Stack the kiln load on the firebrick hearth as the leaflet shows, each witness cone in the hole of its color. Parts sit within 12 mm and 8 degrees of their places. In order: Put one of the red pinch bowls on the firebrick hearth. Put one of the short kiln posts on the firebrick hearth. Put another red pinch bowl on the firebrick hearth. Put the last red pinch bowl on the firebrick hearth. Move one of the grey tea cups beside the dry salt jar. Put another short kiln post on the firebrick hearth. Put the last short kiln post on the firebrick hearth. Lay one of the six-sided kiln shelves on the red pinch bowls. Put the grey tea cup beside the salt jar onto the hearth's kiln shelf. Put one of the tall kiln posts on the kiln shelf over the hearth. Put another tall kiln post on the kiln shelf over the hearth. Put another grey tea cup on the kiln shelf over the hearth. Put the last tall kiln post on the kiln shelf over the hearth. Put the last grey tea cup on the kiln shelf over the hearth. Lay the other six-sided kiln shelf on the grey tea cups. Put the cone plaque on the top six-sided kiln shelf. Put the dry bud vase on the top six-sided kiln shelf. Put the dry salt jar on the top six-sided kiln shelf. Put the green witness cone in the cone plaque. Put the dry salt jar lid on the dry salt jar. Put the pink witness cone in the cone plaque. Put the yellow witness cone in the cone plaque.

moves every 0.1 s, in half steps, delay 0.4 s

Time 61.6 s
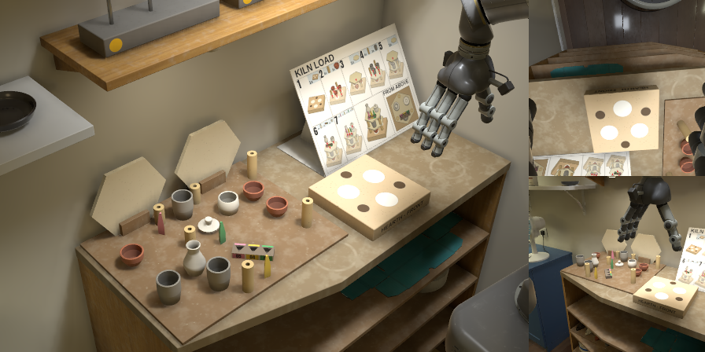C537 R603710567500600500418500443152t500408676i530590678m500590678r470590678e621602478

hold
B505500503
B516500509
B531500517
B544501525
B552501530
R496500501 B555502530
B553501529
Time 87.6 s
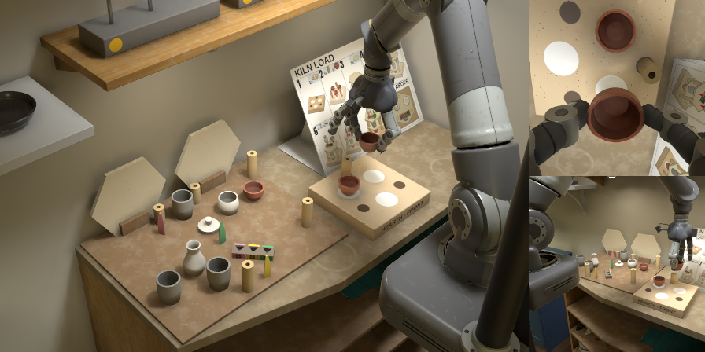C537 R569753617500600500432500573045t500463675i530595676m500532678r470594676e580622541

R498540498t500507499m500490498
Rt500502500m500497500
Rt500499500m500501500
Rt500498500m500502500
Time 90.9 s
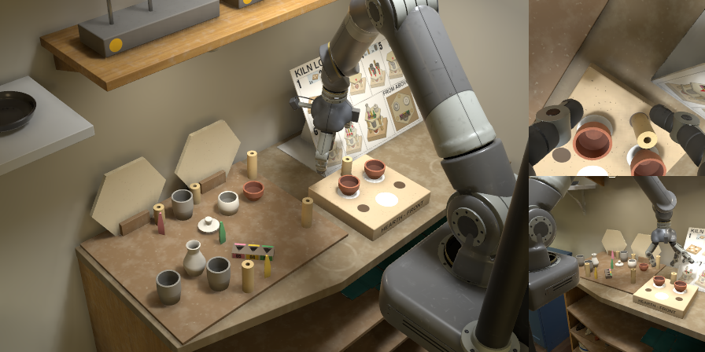C537 R538760612495600508531494595065t500455676i530625657m500543678r470625657e557625535

R461508493503536504500
R458508491503534504500
R458508491503534504500
R458508491503536504500
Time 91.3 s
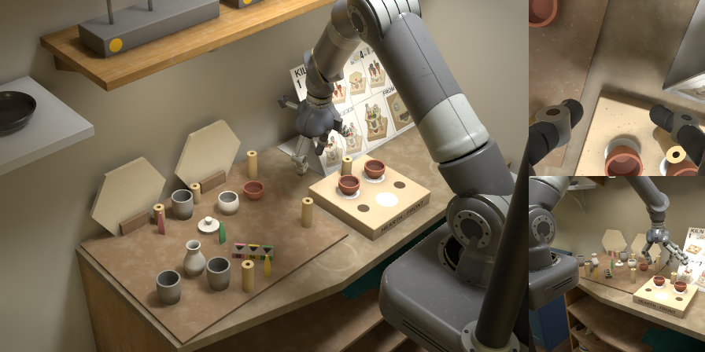C537 R527762611495599512559494580065t500455676i530625657m500543678r470625657e547628530

R458510491503536504500
R459508493503536504500
R461508493503536504500
R459508493503536504500
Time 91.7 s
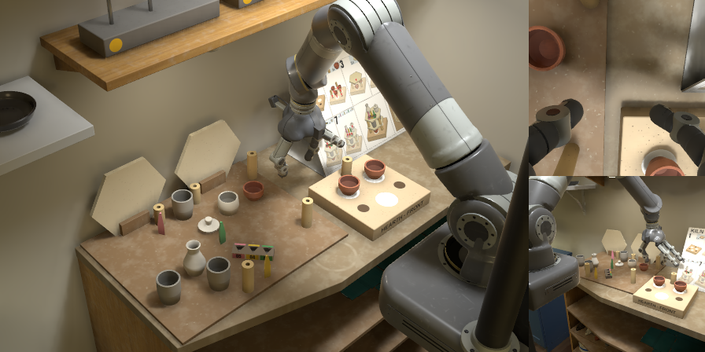C537 R519764609496599514577494564065t500455676i530625657m500543678r470625657e541631527

R459508493503534504500
R458508491500534502500
R459508493502536502500
R459510493503536504500
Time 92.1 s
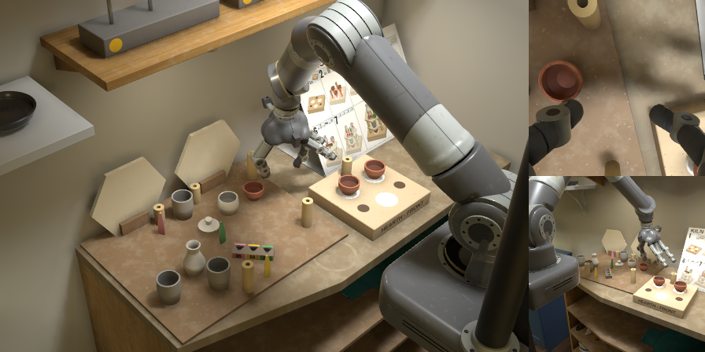C537 R510766608497599516592496540065t500455676i530625657m500543678r470625657e532635522

R461508493503534504500
R469506496503528504500
R477506495500520502500
R488502498
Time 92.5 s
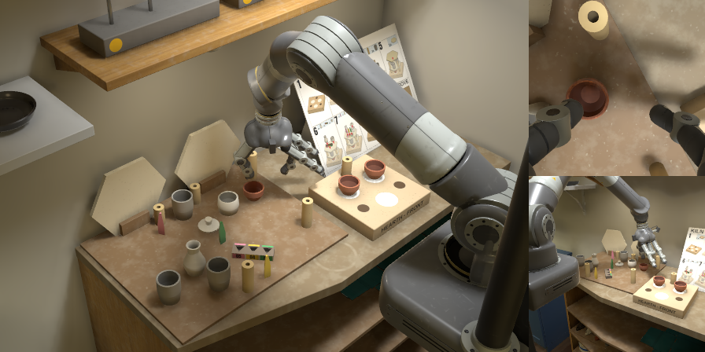C537 R501768606500598518599497513065t500455676i530625657m500543678r470625657e523642516

R498500500500502500500
hold
hold
R500522500m500499500
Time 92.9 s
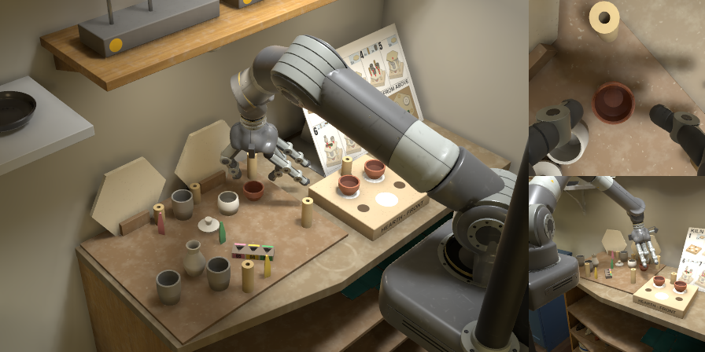C537 R494769605502598519600500490065t500455676i530625657m500543678r470625657e517648512

R500544500t500503500i500498501m500495500r500499501
R500552502t500502500i500500499m500498500r500500499
R500546502t500504500i500499501m500495500r500499500
R502530498i500502499r500501499
